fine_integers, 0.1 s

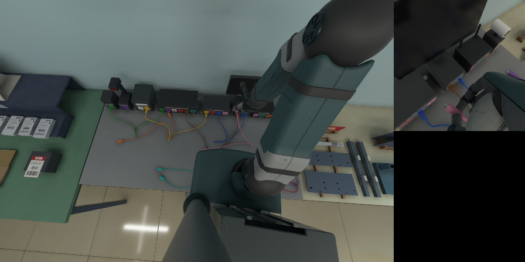R 415 37 190, 7 58 -81, 34 -77 -53, 1, tips 18 34 106, 19 56 108, 6 45 63. Base. Head 9 69. Camera -5 181 903, 36 5 -93, 15 -99 0
41474,3700,19010,-24939,-4160,-2286,67,1816,3444,10626,1868,5556,10802,642,4466,6253,0,0,0,1490,12000

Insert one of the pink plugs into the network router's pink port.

41902,-1047,15217,-25246,-2557,-3654,0,1916,4444,10126,2168,4456,10002,641,4441,6317,-10,0,3,1493,12001
